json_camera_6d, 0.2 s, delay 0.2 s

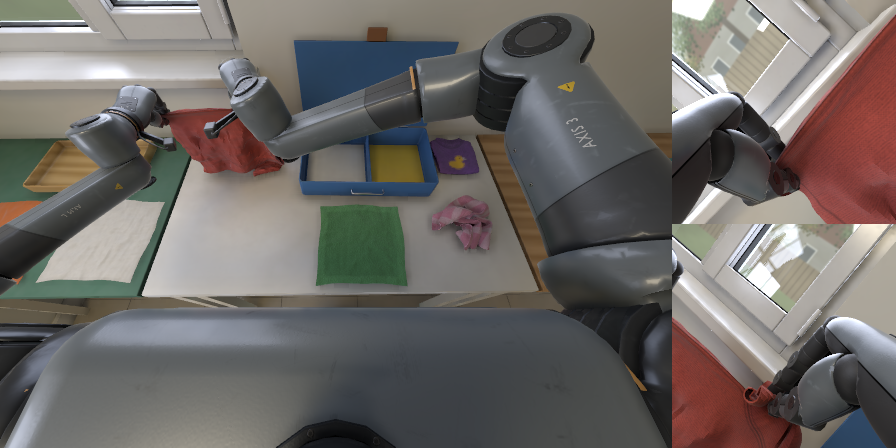R -219 -291 522, -24 -9 97, -36 -92 -17, 0, tips 15 37 124, 24 50 125, 6 51 126, -13 47 121. L -445 -279 579, -22 -13 97, 1 99 13, 0, tips 16 -37 124, 24 -51 125, 6 -49 126, -13 -47 121. Base. Head 0 63. Camera 625, 0 -45 -89
{"right": {"position": [-0.219, -0.291, 0.522], "rotation": [-0.901, 0.388, -0.192, -0.358, -0.917, -0.174], "gripper": 0.000, "thumb": [0.015, 0.037, 0.124], "index": [0.024, 0.050, 0.125], "middle": [0.006, 0.051, 0.126], "ring": [-0.013, 0.047, 0.121]}, "left": {"position": [-0.445, -0.279, 0.579], "rotation": [0.975, -0.040, 0.219, 0.011, 0.991, 0.133], "gripper": 0.000, "thumb": [0.016, -0.037, 0.124], "index": [0.024, -0.051, 0.125], "middle": [0.006, -0.049, 0.126], "ring": [-0.013, -0.047, 0.121]}, "base": [0.000, 0.000, 0.000], "head": [-0.002, 1.099]}

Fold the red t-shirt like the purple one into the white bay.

{"right": {"position": [-0.224, -0.234, 0.541], "rotation": [-0.890, 0.411, -0.200, -0.390, -0.911, -0.134], "gripper": 0.000, "thumb": [0.021, 0.072, 0.108], "index": [0.022, 0.029, 0.115], "middle": [0.006, 0.039, 0.120], "ring": [-0.012, 0.047, 0.121]}, "left": {"position": [-0.449, -0.231, 0.599], "rotation": [0.975, -0.031, 0.221, 0.010, 0.995, 0.097], "gripper": 0.000, "thumb": [0.022, -0.072, 0.108], "index": [0.022, -0.030, 0.115], "middle": [0.006, -0.038, 0.119], "ring": [-0.013, -0.047, 0.121]}, "base": [0.000, 0.000, 0.000], "head": [-0.002, 1.099]}
